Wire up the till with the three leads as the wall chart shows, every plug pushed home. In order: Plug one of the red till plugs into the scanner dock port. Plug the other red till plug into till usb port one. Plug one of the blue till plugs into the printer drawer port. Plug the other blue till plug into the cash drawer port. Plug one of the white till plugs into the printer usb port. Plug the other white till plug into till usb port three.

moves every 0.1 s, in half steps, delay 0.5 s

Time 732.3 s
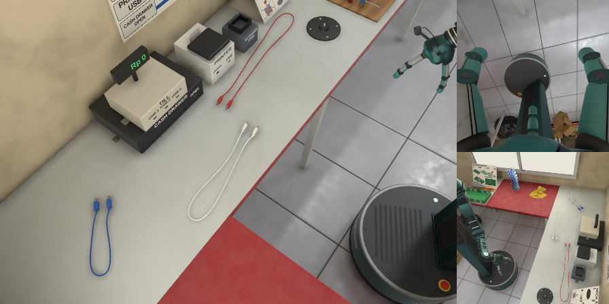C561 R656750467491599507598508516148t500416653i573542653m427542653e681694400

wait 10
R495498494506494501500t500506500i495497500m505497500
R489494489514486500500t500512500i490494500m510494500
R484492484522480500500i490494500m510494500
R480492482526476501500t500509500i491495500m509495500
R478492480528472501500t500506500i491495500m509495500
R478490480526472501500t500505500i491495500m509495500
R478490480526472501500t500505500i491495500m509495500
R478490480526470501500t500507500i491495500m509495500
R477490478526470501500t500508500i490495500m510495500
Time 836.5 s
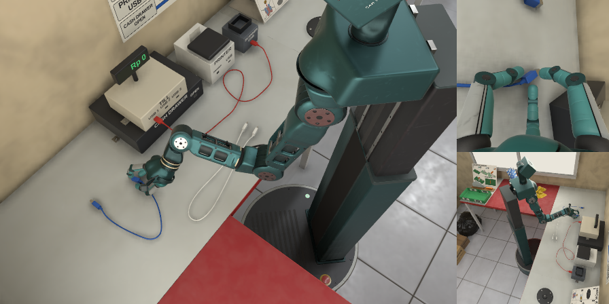C561 R420773383422562510480461590029t500475653i518510652m481511652e524746380

R500498500
R500486500e502486500
R500468500e500468500
R500454500e500456500
R500450500e498456500
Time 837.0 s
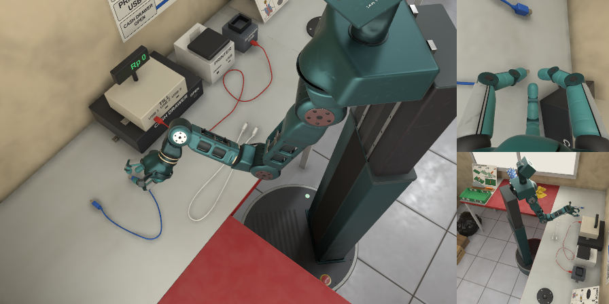C561 R420765383422562510480461590022t500479652i516509651m484509651e522745381

R500452500e498458500
R500464500e502460500
R500480500e504470500
hold
hold
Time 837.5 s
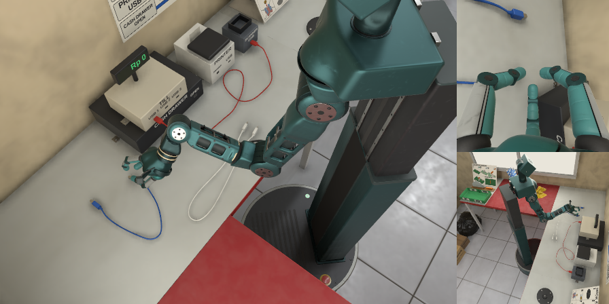C561 R420761383422562510480460590027t500478652i519511652m481511652e522739381

hold
hold
R500500500508496503500
R500500498517490504500
R502502498525486505500
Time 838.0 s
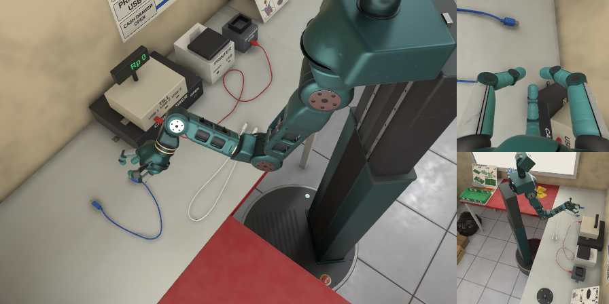C561 R420751383422562510480461590027t500478652i519511652m481511652e522731381

R504502498531484505500
R504502498533484504500
R502500500533484504500
R502502500532482502500
R504502500532482502500
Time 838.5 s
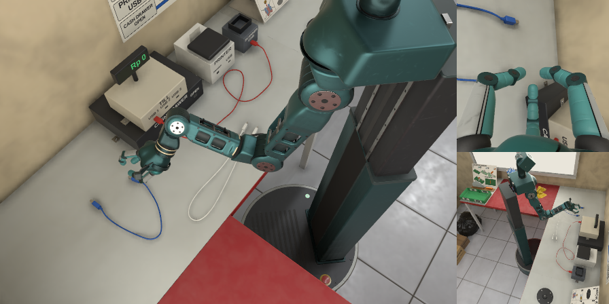C561 R420751383421560511478455587027t500478652i519511652m481511652e522731380

R504502498532482500500
R502502500532482500500
R502502498532482500500
R502502500534482498500
R502502500534482498500
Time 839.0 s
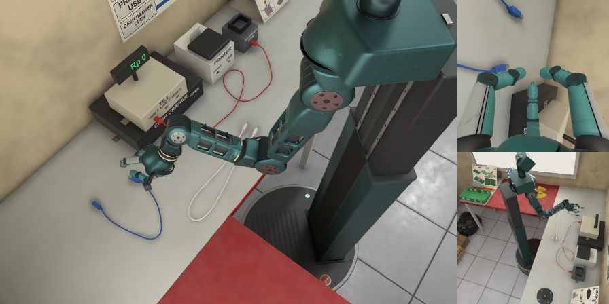C561 R420752383417554515469434568027t500478652i519511652m481511652e524732378

R502502500532482496500
R502504498532482496500
R500502500532482496500
R502502500532482494500
R502502500531482492500
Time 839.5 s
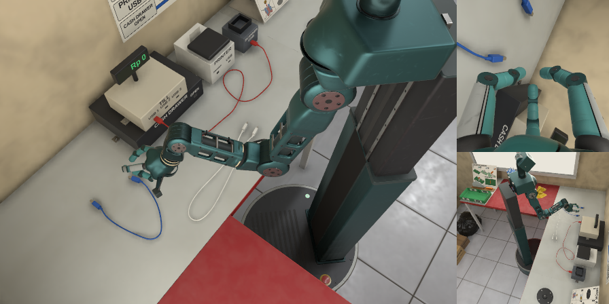C561 R421752382414549516459416536027t500478652i519511652m481511652e525732377

R500502500531482492500
R500502500531484492500
R502502498531484490500
R502502498531482490500
R500502500531482488500
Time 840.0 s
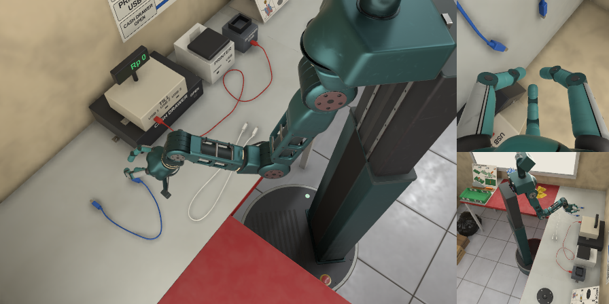C561 R421753382413547515453412503027t500478652i519511652m481511652e525732375

R500502500533484488500
R500500498531484488500
R500502500531484486500
R500502500531484486500
R500502500530486484500
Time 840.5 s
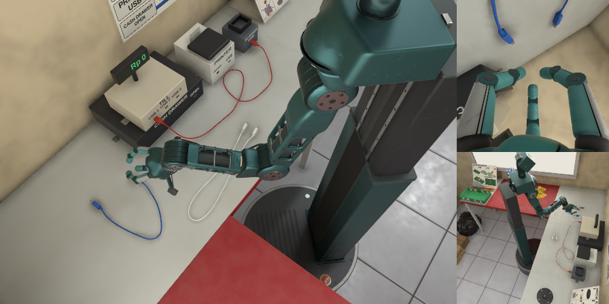C561 R422754382415550515448420470027t500478652i519511652m481511652e524732374

R500502498530486484500
R500502498528486485500
R502512500521490488500
R502520500511496493500
R502516500
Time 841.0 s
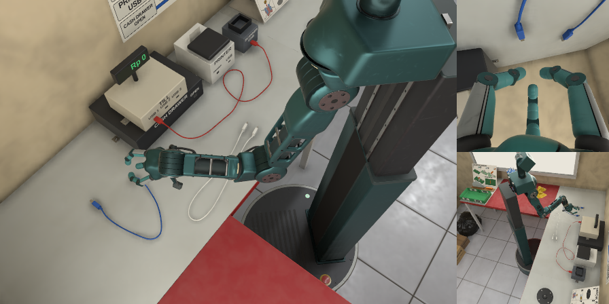C561 R422754382418555517446439441027t500478652i519511652m481511652e522731372

R500506500
hold
hold
hold
hold
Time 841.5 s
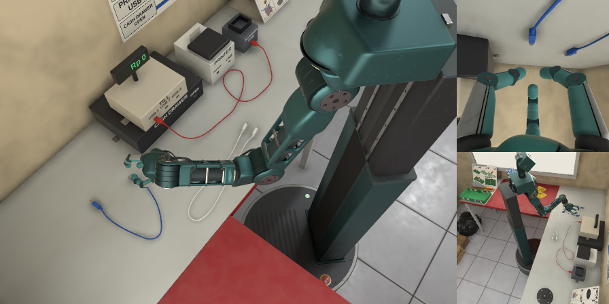C561 R422757382424561521447460425027t500478652i519511652m481511652e520730370

R496516500500502500500
R492532501500506502500
R488546501500508502500
R488552499502508500500
R490554499502506500500
R494552501500506500500
R498540500
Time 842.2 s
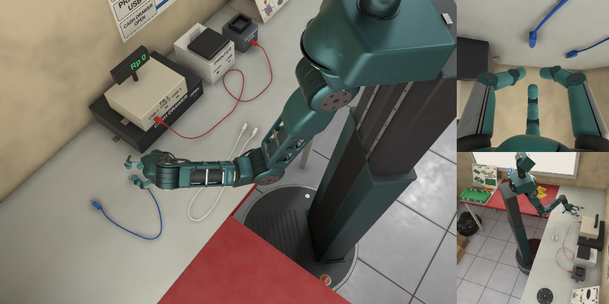C561 R422759382424561522446460426027t500478652i519511652m481511652e520730370

R500522500
R500510500
hold
hold
Rt500501500i498499500m502499500
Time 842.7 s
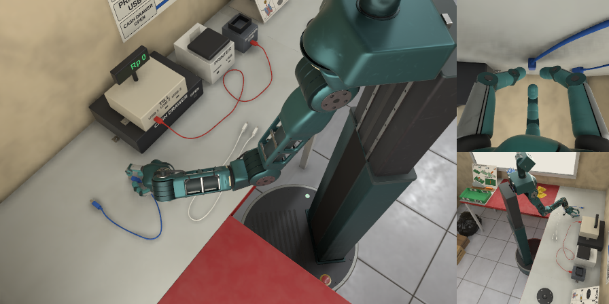C561 R419772383425560528442460429027t500478652i519511652m481511652e517729369

Rt500504500i496498500m504498500
hold
Rt500503501i496498501m504497500
Rt500503501i497498501m505497500
Rt500504501i496498500
Rt500499500i499500500m505497500
